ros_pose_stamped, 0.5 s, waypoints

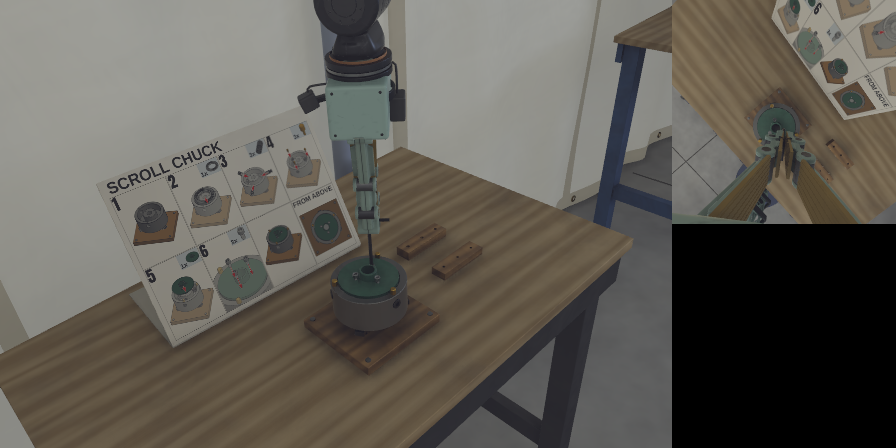R 383 -599 1066, 0 0 -100, -74 -67 0, 4. Camera 922 -4 1597, -52 -65 -56, -75 66 -8
pose: {position: {x: 0.3829, y: -0.5994, z: 1.0657}, orientation: {x: 0.913, y: -0.407, z: -0.001, w: 0.000}}
gripper: {position: 0.0035}

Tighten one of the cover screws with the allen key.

pose: {position: {x: 0.3828, y: -0.5992, z: 1.0740}, orientation: {x: 0.963, y: -0.271, z: -0.001, w: 0.001}}
gripper: {position: 0.0000}
